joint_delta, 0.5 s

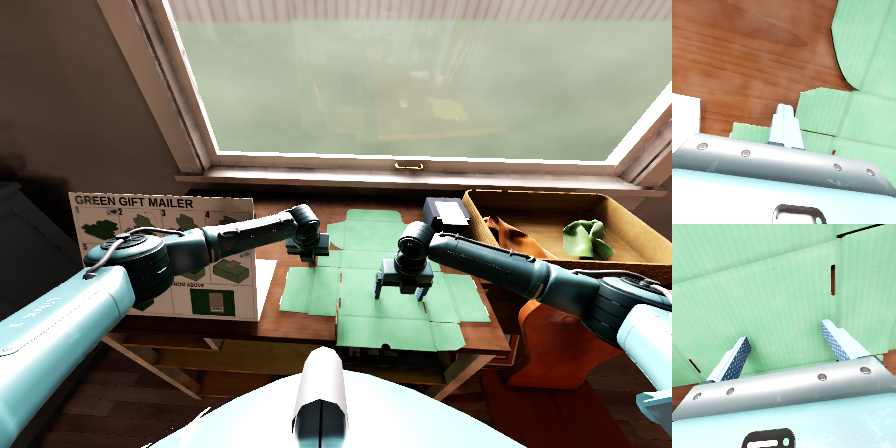R joints 52 40 -74 97 60 -84 59, 440 -182 15, 2 0 -100, -9 -100 0, 100. L joints 68 12 -91 64 59 -65 53, 573 48 14, 28 -3 -96, -10 -99 0, 0. Torso joints 418. Base. Camera 110 -3 572, 74 -3 -67, -4 -100 0

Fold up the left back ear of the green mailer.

R488497493487496514496501 L503528527533545532488500 T499 B500500500
